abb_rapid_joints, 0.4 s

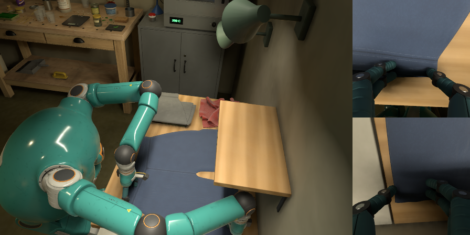R joints 111 66 -84 60 101 -83 -54, 649 -352 817, 1 2 -100, 31 95 2, 53, tips 0 -36 146, 12 35 146, -12 35 146. L joints 136 18 -88 111 -79 73 11, 278 -121 823, -1 1 -100, -31 -95 0, 56, tips 0 38 146, 12 -36 147, -12 -36 147. Torso joints 354. Base. Camera 358 -749 1783, 12 74 -66, 99 -14 3
T_ROB_R: MoveAbsJ [111.5,65.9,-84.2,59.8,101.1,-82.8,-53.7], vmax, fine, tool0;
T_ROB_R: g_MoveTo 53.1;
T_ROB_R: Set_thumb [0.0,-35.6,145.7];
T_ROB_R: Set_index [11.5,34.5,146.3];
T_ROB_R: Set_middle [-11.5,34.7,146.4];
T_ROB_L: MoveAbsJ [136.0,18.3,-87.8,110.7,-78.9,72.8,10.9], vmax, fine, tool0;
T_ROB_L: g_MoveTo 56.3;
T_ROB_L: Set_thumb [0.0,37.7,145.9];
T_ROB_L: Set_index [11.5,-35.7,147.2];
T_ROB_L: Set_middle [-11.5,-35.6,146.9];
Set_torso [354.1];
Set_base [0.0,0.0,0.0];

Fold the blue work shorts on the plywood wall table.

T_ROB_R: MoveAbsJ [110.8,65.4,-84.4,59.2,101.0,-82.4,-54.0], vmax, fine, tool0;
T_ROB_R: g_MoveTo 56.2;
T_ROB_R: Set_thumb [0.0,-35.8,145.4];
T_ROB_R: Set_index [11.5,37.3,147.2];
T_ROB_R: Set_middle [-11.5,36.7,147.4];
T_ROB_L: MoveAbsJ [135.7,16.9,-88.2,109.2,-79.4,72.6,10.7], vmax, fine, tool0;
T_ROB_L: g_MoveTo 54.8;
T_ROB_L: Set_thumb [0.0,36.7,145.9];
T_ROB_L: Set_index [11.5,-34.7,147.1];
T_ROB_L: Set_middle [-11.5,-34.4,147.0];
